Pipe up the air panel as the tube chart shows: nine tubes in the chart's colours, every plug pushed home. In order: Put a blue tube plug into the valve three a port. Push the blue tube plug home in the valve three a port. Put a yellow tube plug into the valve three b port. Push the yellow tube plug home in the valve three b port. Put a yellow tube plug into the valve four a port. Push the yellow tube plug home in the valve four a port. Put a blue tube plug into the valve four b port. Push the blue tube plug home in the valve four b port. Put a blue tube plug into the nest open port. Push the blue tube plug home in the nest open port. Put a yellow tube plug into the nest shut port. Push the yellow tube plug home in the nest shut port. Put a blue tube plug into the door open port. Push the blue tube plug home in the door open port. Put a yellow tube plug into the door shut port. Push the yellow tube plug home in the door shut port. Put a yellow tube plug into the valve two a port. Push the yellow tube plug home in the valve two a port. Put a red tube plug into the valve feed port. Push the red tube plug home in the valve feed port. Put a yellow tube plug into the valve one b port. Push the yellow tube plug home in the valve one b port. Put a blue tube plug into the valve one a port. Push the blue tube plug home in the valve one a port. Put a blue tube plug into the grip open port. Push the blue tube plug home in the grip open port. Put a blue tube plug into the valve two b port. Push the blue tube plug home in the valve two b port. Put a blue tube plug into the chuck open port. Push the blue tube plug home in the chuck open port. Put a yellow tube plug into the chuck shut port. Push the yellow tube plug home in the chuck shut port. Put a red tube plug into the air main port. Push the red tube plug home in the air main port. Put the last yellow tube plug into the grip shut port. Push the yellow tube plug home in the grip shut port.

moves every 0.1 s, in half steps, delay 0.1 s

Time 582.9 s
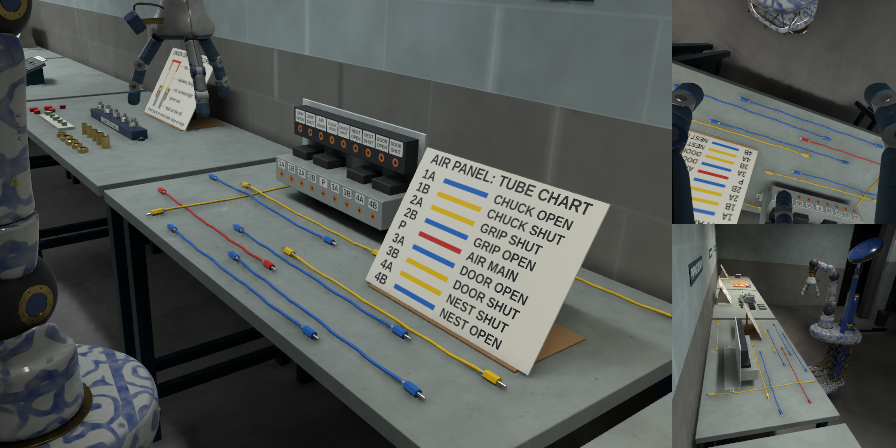C522 R444551506500600500455500589142t500418647i571541647m429541647e406514439

hold
B501502500
B503508502
B507516503
B510524505
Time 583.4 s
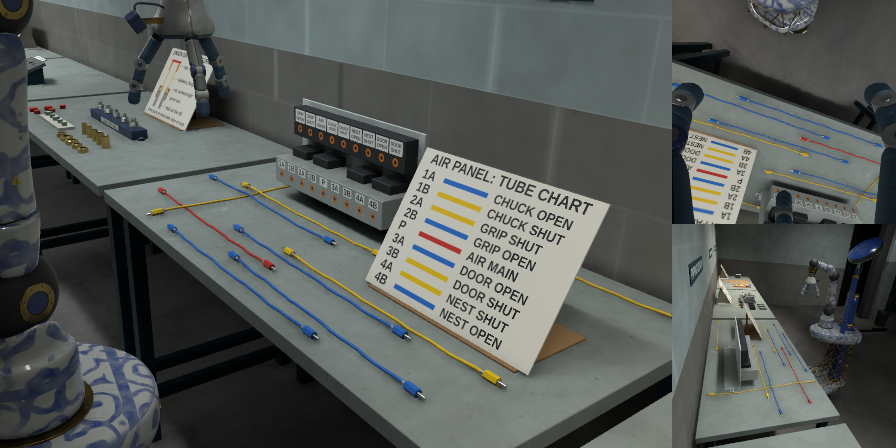C522 R444551508500600500455500589142t500418647i571541647m429541647e406514441

B513532506
B516539507
B519546509
B521552510
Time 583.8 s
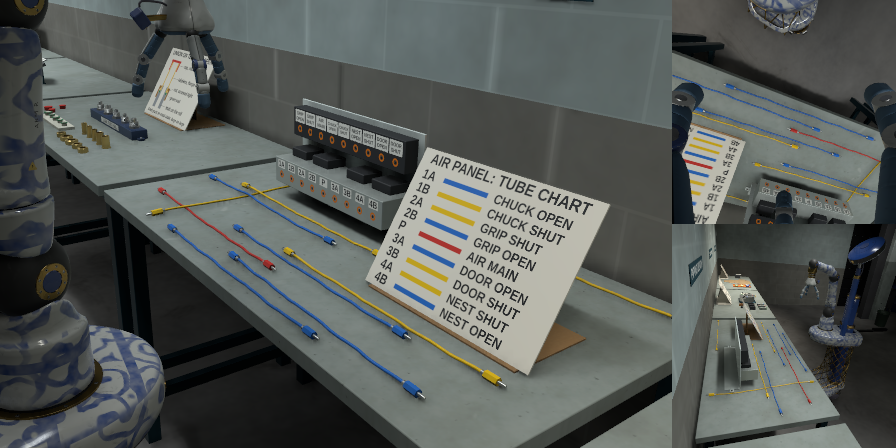C522 R441551525500600500453500588142t500418647i571541647m429541647e405514455

B523557511
B525561512
B527564513
B528567513
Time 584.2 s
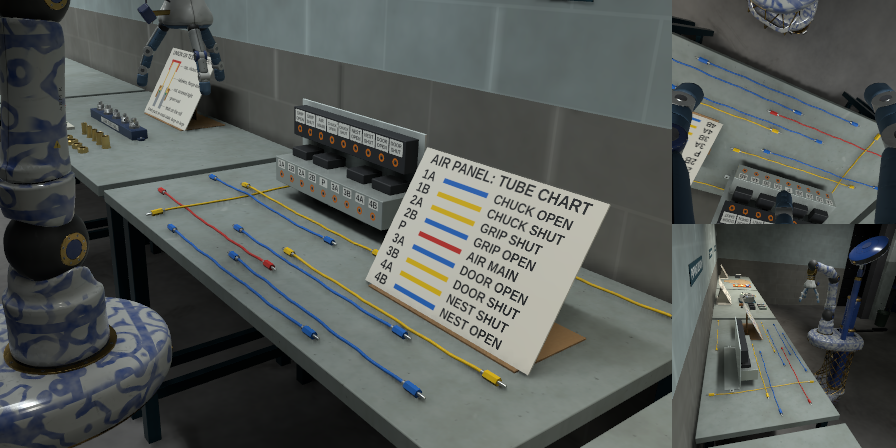C522 R435551556500600500450500587142t500418647i571541647m429541647e401514487

B528568513
B527568513
B527567513
B527566512
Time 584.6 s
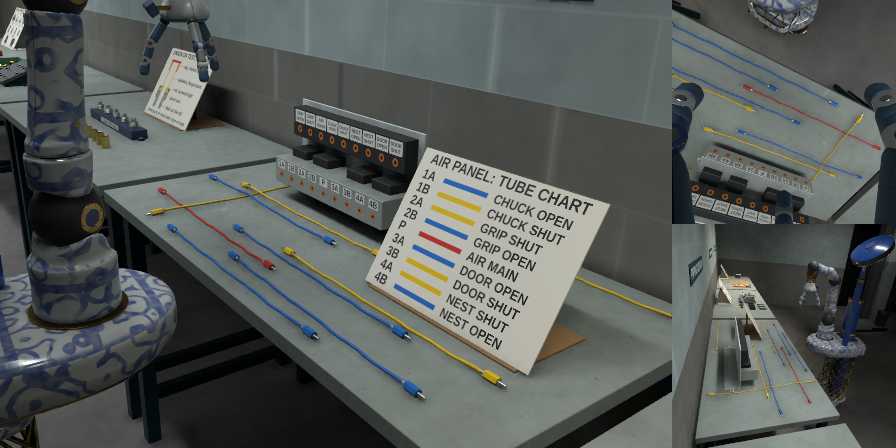C522 R428551585500600500447500585142t500418647i571541647m429541647e398514511

B526563512
B524558511
B522553511
B519548509
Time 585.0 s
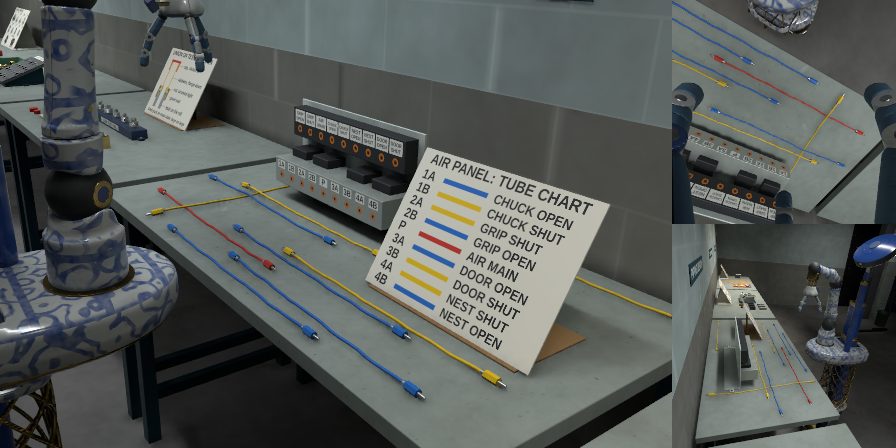C522 R421551613500600500444500583142t500418647i571541647m429541647e393514539

B517541508
B514534507
B511526505
B508518503
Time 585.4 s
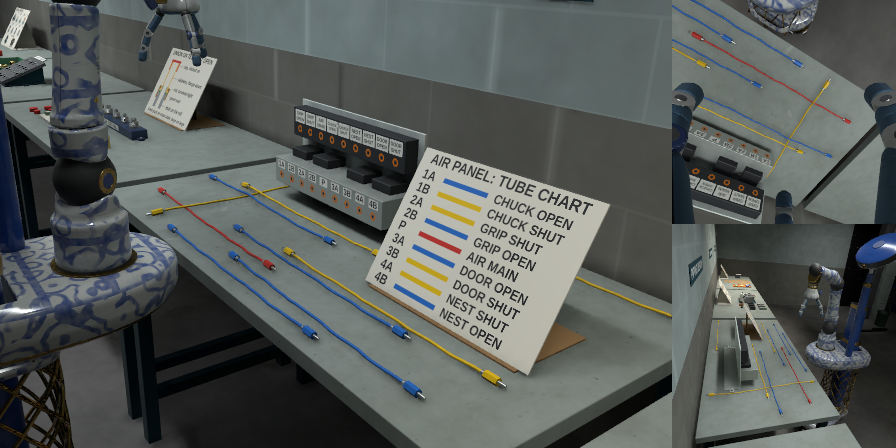C522 R416551632500600500442500582142t500418647i571541647m429541647e389514558

B504510502
hold
hold
hold
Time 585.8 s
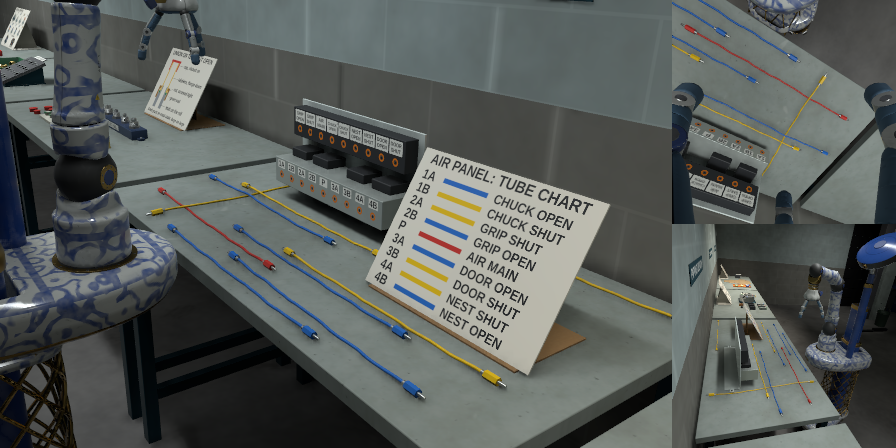C522 R414551636500600500442500581142t500418647i571541647m429541647e387514564

hold
hold
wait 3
Rt500502500i495497501m505497501
Rt500519506i480489506m520489506
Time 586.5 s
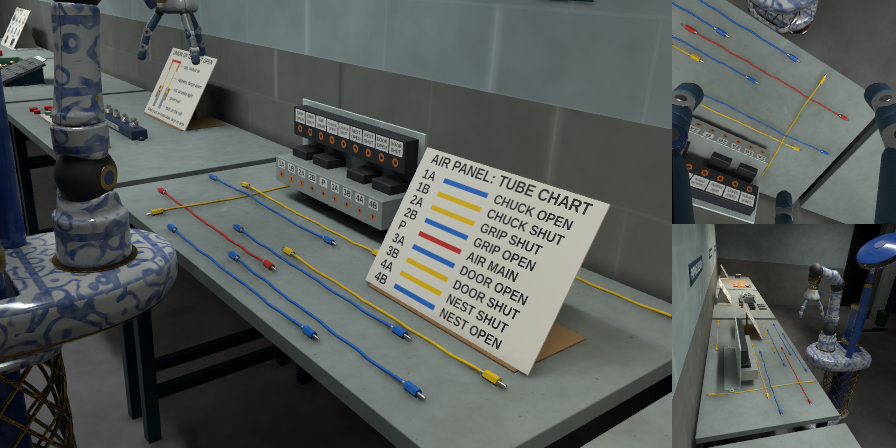C522 R414551636500600500442500581142t500418647i571541647m429541647e387514564

Rt500532508i478488506m522488506
Rt500532506i478487504m522487504
Rt500537500i478487501m522487501
Rt500539493i478487499m522487499
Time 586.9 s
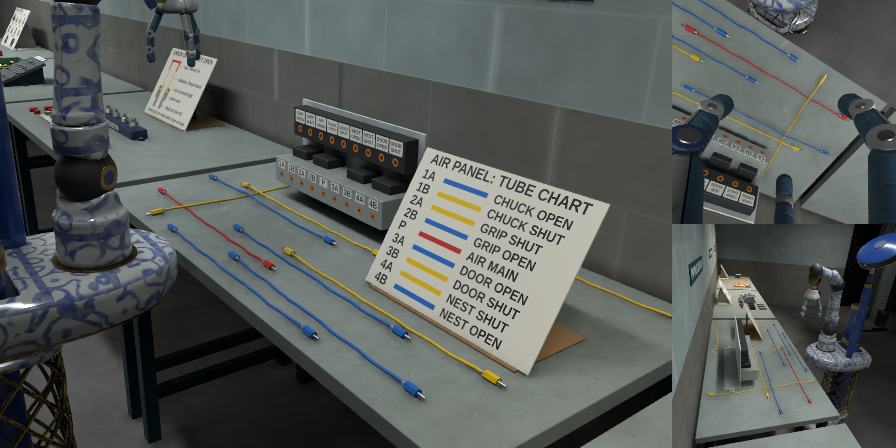C522 R414551635500600500442500581089t500451654i547527653m453527653e387514564

Rt500539488i479488497m521488497
Rt500536482i482489496m518489496
Rt500532477i487492495m513492495
Rt500528473i492495496m508495496
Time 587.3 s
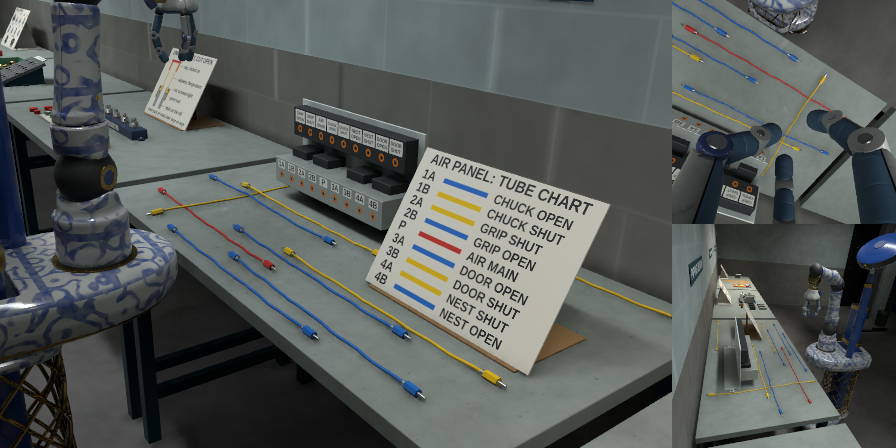C522 R414551635500600500442500581026t500494643i525514650m475514650e387514564

Rt500522475
Rt500515480
R502502499500502500500t500507485
R510508499499508498500
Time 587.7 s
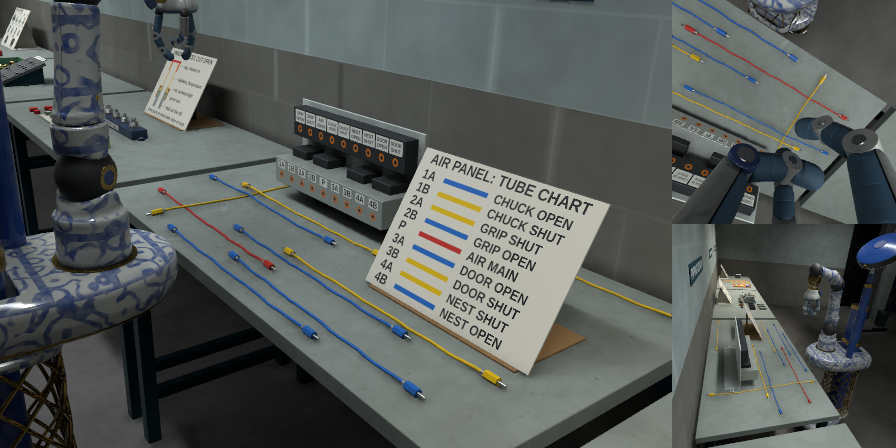C522 R414551636500600500442500581028t500526612i517510646m483510646e387514564

R523518494497518497500t500500495
R544534491495536493500t500499496
R561550487494552487500t500499496
R571558486495560485500
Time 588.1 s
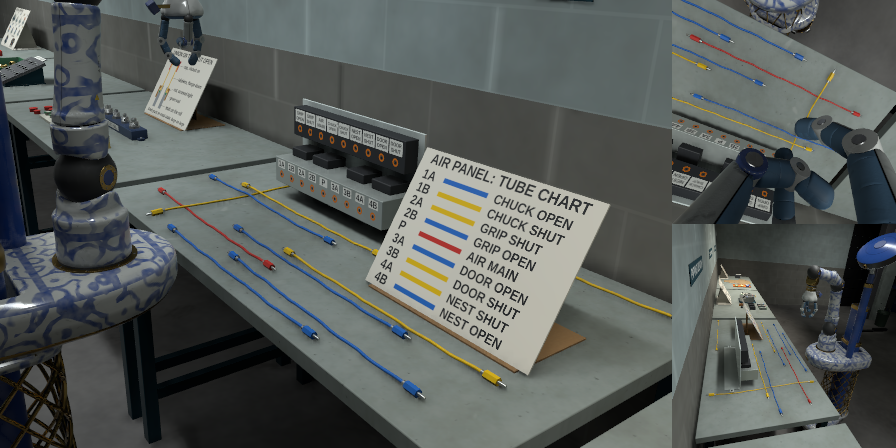C522 R419555635502600498454503589029t500528602i517510646m483510646e388514564

R575560485494562483500
R579564483496564482500
R579568483497564480500
R573568483499564479500t500500501
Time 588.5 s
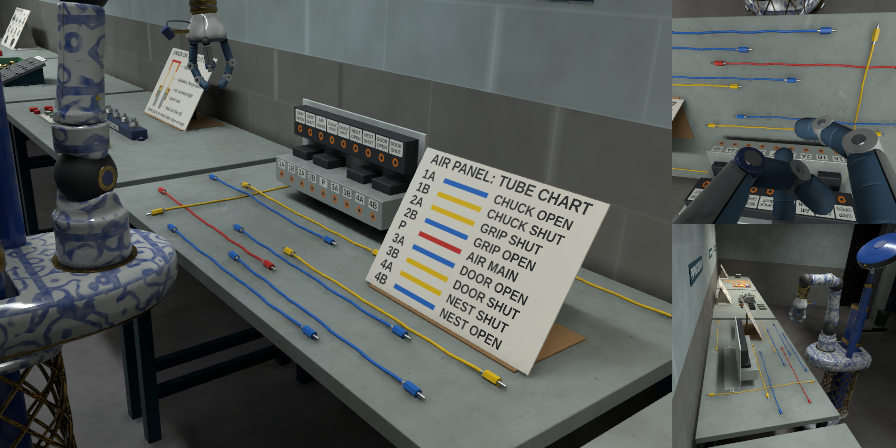C522 R437570631512599490504510599029t500528599i517510646m483510646e391514568

R565568486501564478500
R561572487502562476500t500501502
R559576488504562475500
R557578489506562475500t500501502
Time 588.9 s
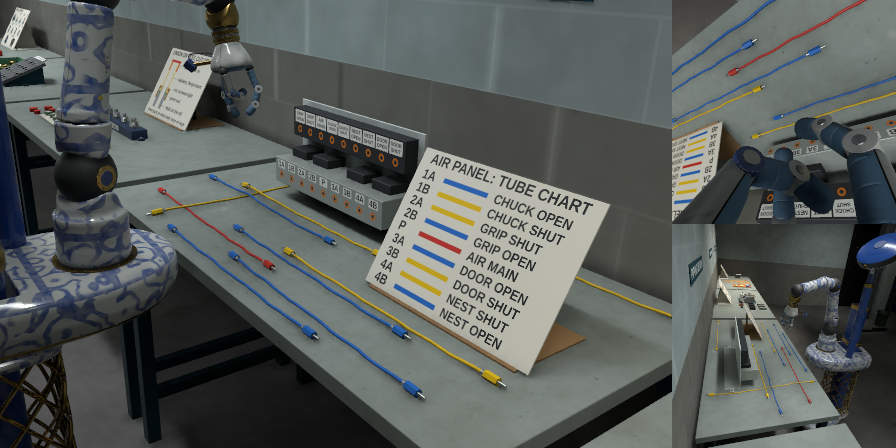C522 R449583629519597483543507590029t500528600i517510646m483510646e393515571

R557578489507560472500
R557580489509560471500t500500501
R557580489509560471500
R560580490511558471500
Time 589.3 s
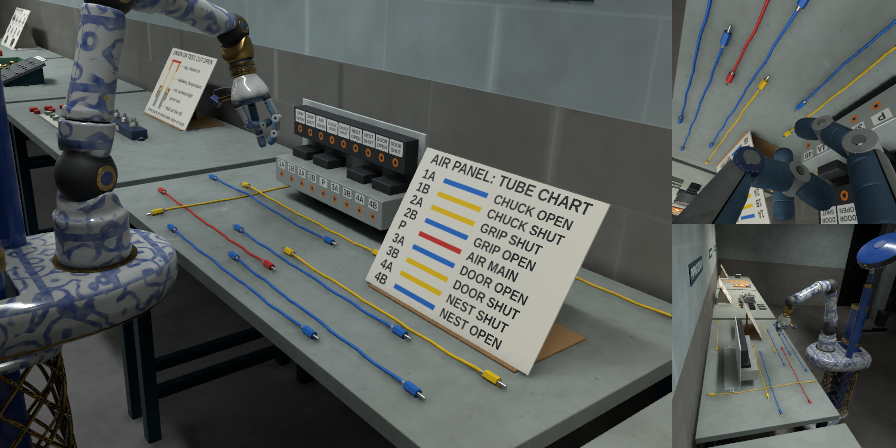C522 R462599626528593477578492562029t500529602i517510646m483510646e398517579

R560580490512558468500
R557578489514556468500
R556578489516556467500
R552570491517554464500
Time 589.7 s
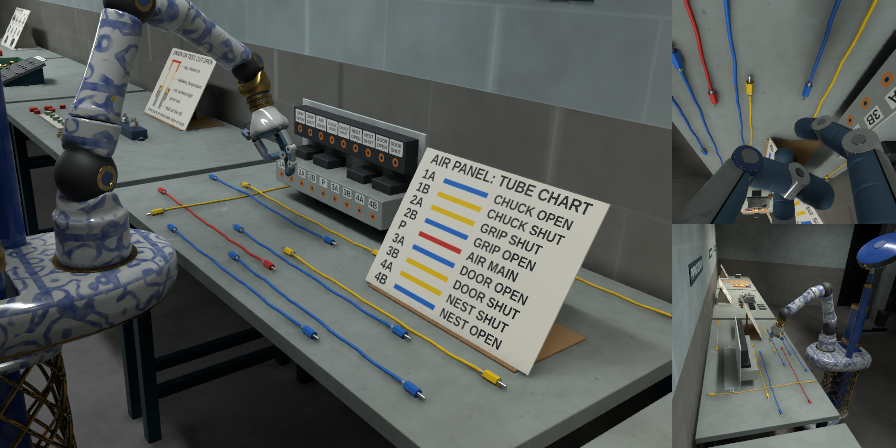C522 R475616624536588470593470524029t500529603i517510646m483510646e404522590

R548564492517554464500
R554570490517552464500
R566582488517548464500
R564578488518542466500
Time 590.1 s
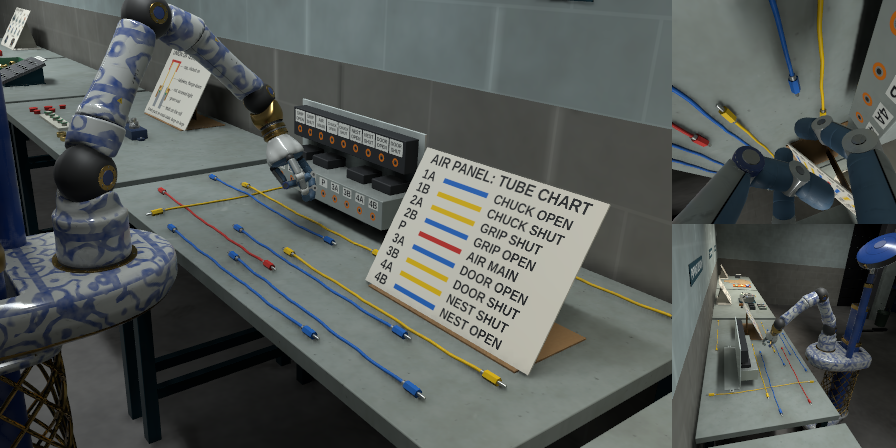C522 R488633621544582463581446478029t500529603i517510646m483510646e410534607

R552564491517538471500
R536542494513526476500
R525526498509516484500
R510512499
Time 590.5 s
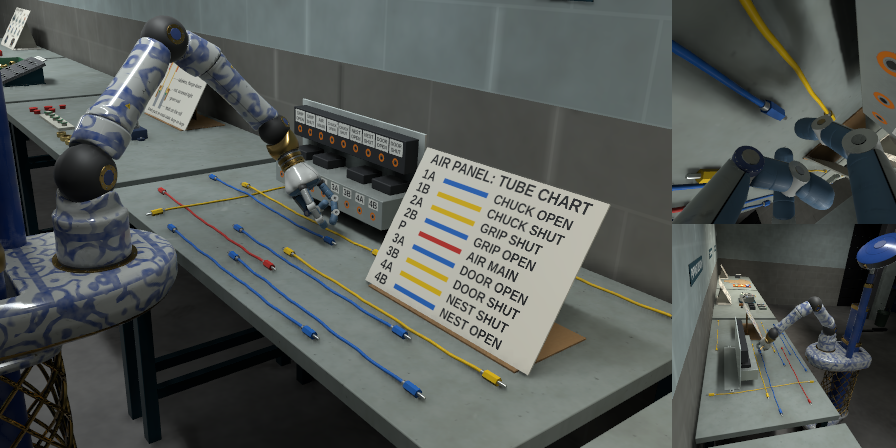C522 R497644619549577460564437456029t500528603i517510646m483510646e413543615

hold
hold
hold
hold
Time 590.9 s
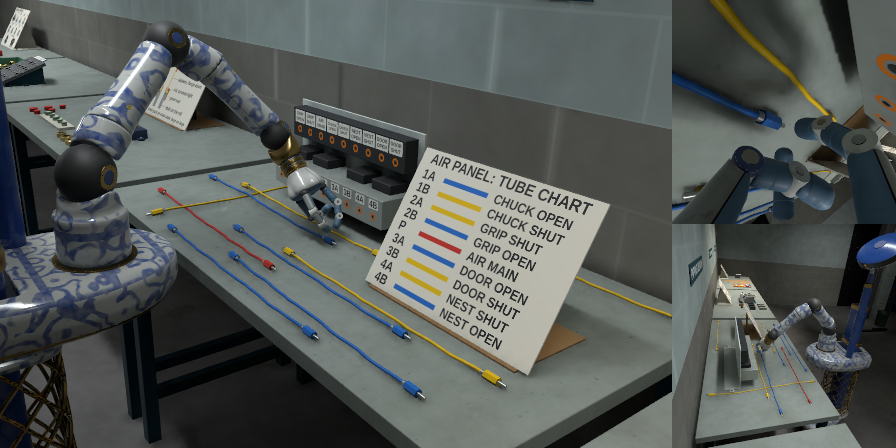C522 R498646619550577460561436453029t500529603i517510646m483510646e413544616

R498508501509498514500
R496516499520494527500
R497522497526492531500
R497526497524492532500
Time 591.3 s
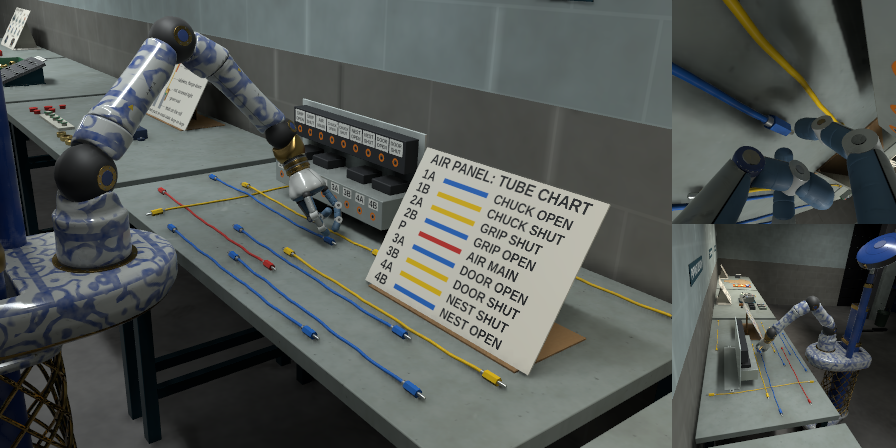C522 R498648619542585468569447450029t500529603i517510646m483510646e417542612

R497522499516494522500
R500516500510498511500
hold
hold
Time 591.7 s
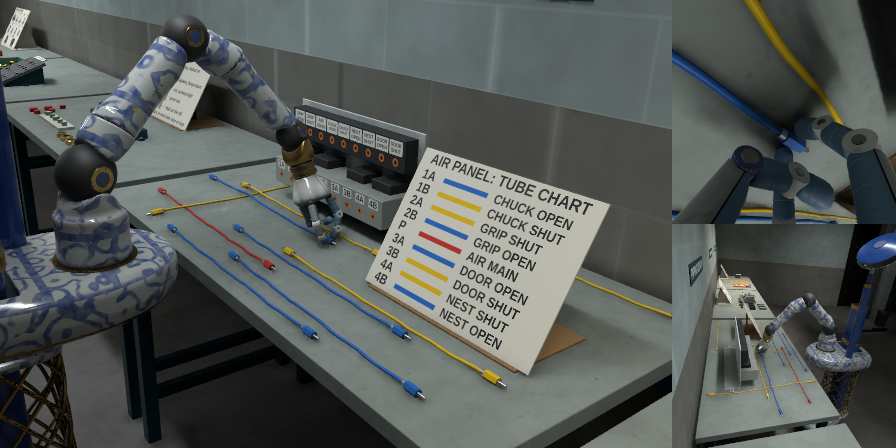C522 R497653619531592478576462447029t500529603i517510646m483510646e425540604

hold
R500502500i499500501m501500501
hold
Ri498500501m502500501
R502502499
R502500499
hold
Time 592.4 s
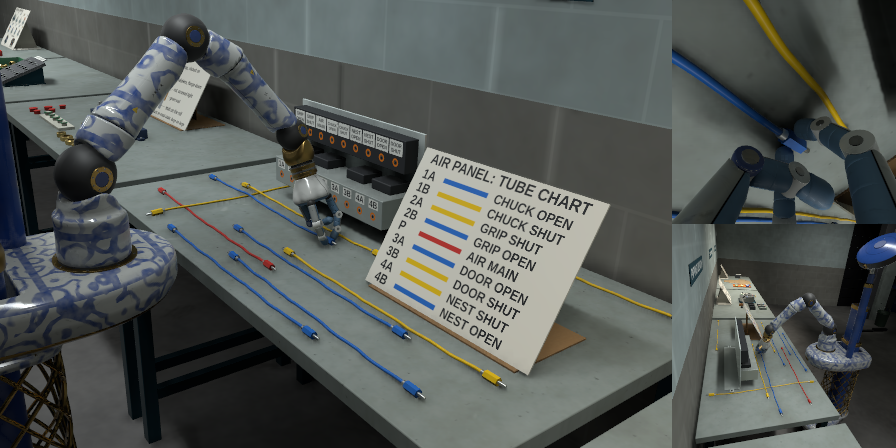C522 R497652619531593479576462447028t500529603i516510647m484510647e425540603

Ri501500499m500500499
Ri503500498m498500498
hold
Ri501500500
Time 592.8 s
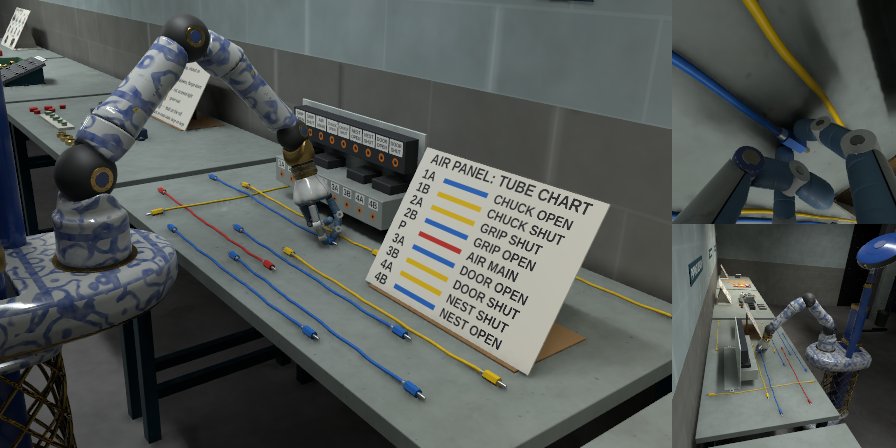C522 R497653619531593479576462447028t500529603i516509646m484509646e425540603

Rm500500501
Ri486493496m514492496
Ri483491492m516491493
Ri484491492m517491491
Ri481492488m519492488
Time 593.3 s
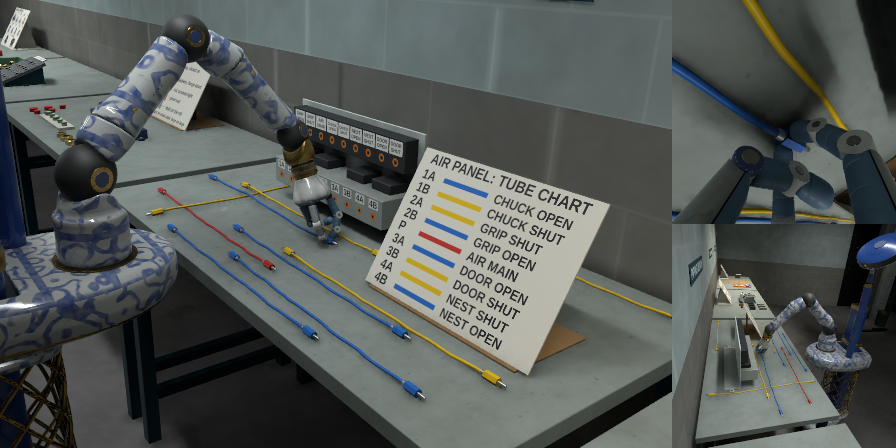C522 R497652619531593479576462447021t500528603i513505645m488505645e425540603

Rm519494489
Ri482496490
Rt500500499i482498491m518497490
Rt500500498
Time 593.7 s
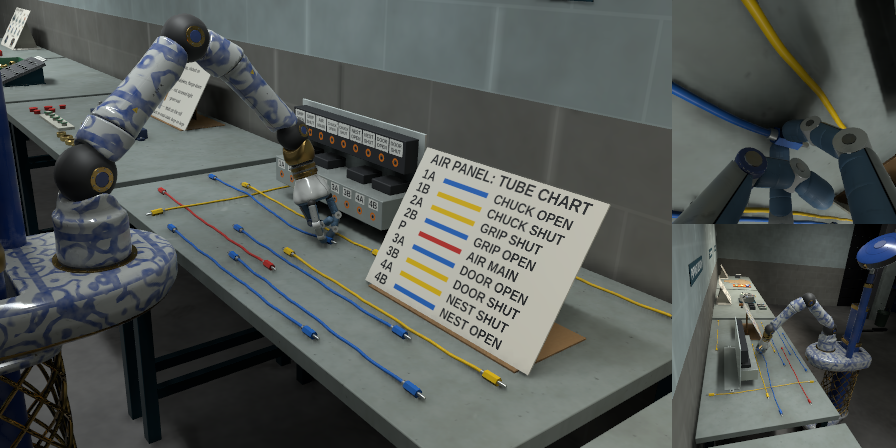C522 R497652619531593479576462447018t500528603i511501643m489502644e425540603

hold
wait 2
R500484500
R500464500501498502500
R499438498501490504500
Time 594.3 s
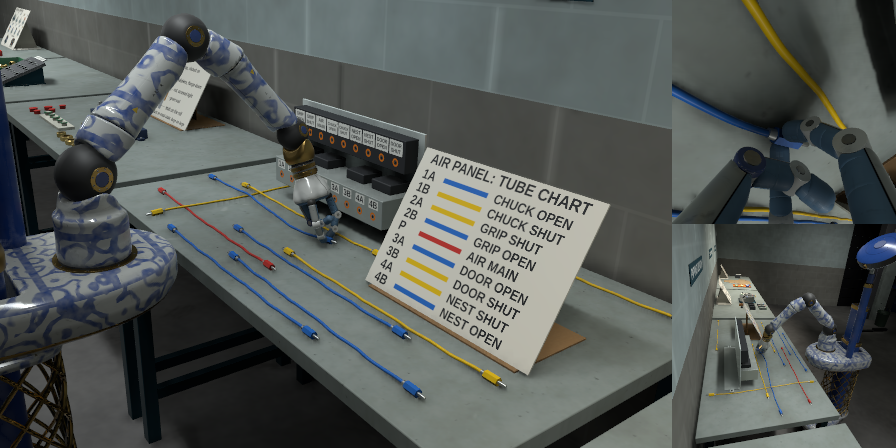C522 R497650619531593479576462447018t500529601i511501643m489502644e425538601

R499422498500476506500
R498424501499456511500
R496438506500440513500
R488462513502430512500
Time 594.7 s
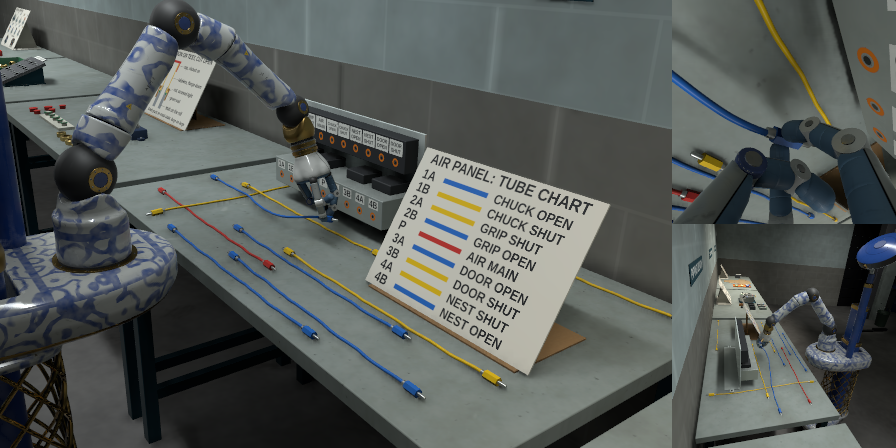C522 R496637620530594484586466461018t500528601i511501643m489502644e422532594

R478482522501426510500
R469498534503426508500
R466508537504428505500
R469514538505428502500
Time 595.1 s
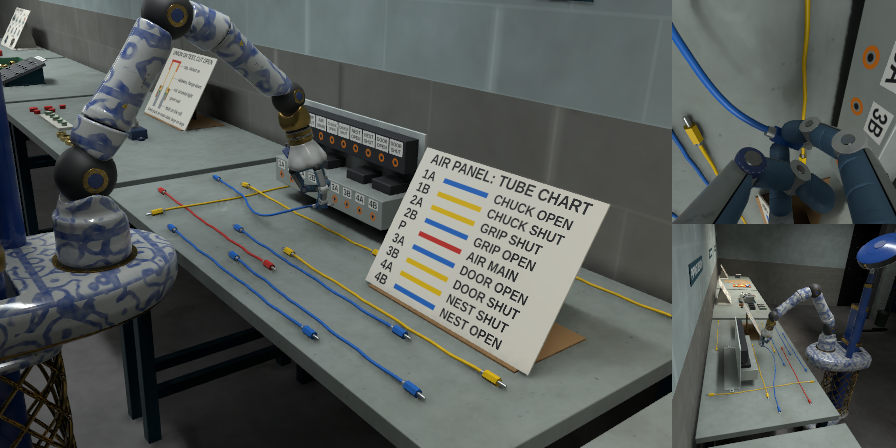C522 R492632624528596500596472509018t500529601i511501643m489502643e421527584

R475516538504430499500
R494520544504448499500
R513520549502468499500
R522516539502486499500
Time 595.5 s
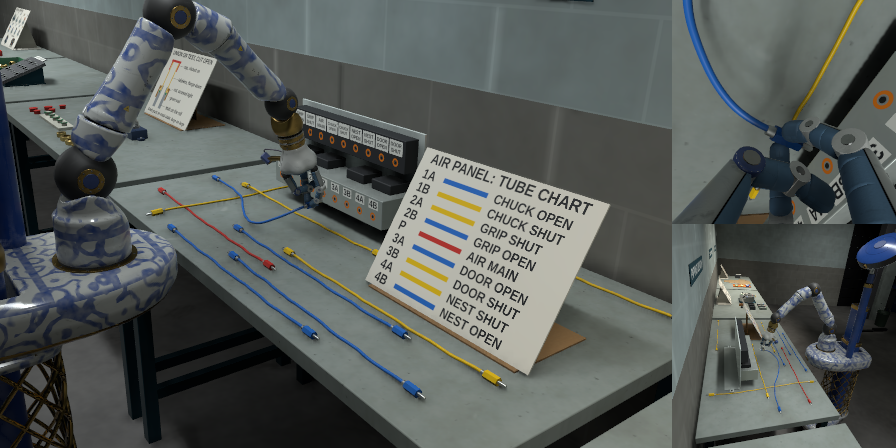C522 R488635633525596515581471551018t500528601i511501643m489502643e425527580

R521508524
R512502511
R506502504
hold
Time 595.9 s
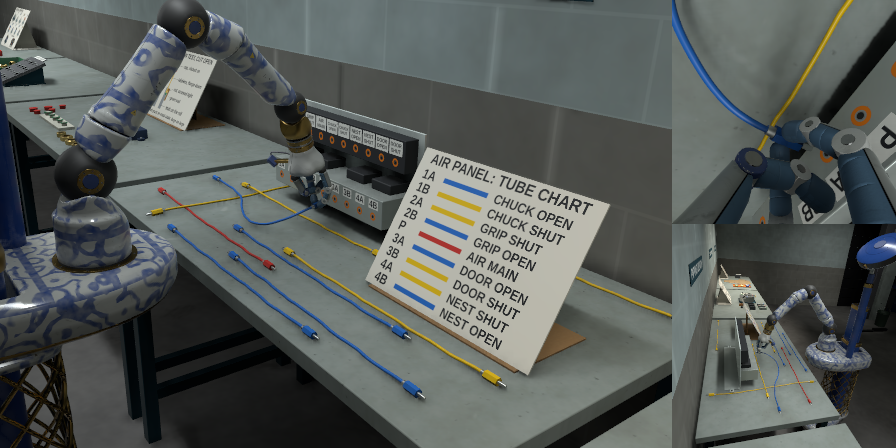C522 R492638639524596517578471556018t500529601i511501643m489502643e429531583

hold
R508496504498496505500
R513494508493494511500
R517494511493496511500
